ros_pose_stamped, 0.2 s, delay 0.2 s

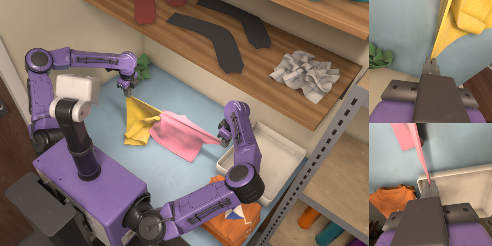R 552 -202 141, -1 8 -100, 100 -3 -1, 3. L 513 315 136, 3 13 -99, -99 -14 -4, 3. Base. Camera -197 -507 1189, 53 37 -76, 61 -79 4
right_pose: {position: {x: 0.5521, y: -0.2022, z: 0.1408}, orientation: {x: -0.719, y: -0.694, z: -0.026, w: 0.032}}
right_gripper: {position: 0.0027}
left_pose: {position: {x: 0.5128, y: 0.3150, z: 0.1357}, orientation: {x: -0.754, y: 0.653, z: 0.032, w: 0.057}}
left_gripper: {position: 0.0026}
base: {forward: 0.0000, left: 0.0000, turn_left: 0.000}

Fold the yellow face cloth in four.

right_pose: {position: {x: 0.5541, y: -0.2215, z: 0.1407}, orientation: {x: -0.721, y: -0.692, z: -0.016, w: 0.019}}
right_gripper: {position: 0.0019}
left_pose: {position: {x: 0.5119, y: 0.3324, z: 0.1338}, orientation: {x: -0.754, y: 0.651, z: 0.047, w: 0.070}}
left_gripper: {position: 0.0000}
base: {forward: 0.0000, left: 0.0000, turn_left: -0.001}
